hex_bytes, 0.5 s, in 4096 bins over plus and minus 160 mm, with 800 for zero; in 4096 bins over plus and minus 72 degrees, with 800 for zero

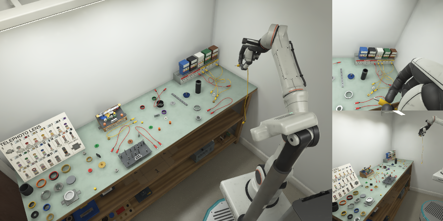R 357 715 994, -22 97 1, 6 0 100, 0, tips 25 54 155, 26 80 156, 10 64 89, -15 61 79, -31 59 72. Base. Camera 2110, -5 72 69, 100 7 0

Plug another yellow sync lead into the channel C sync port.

800800800800800800FFF800800800800800800800800800800800800800800800800800800
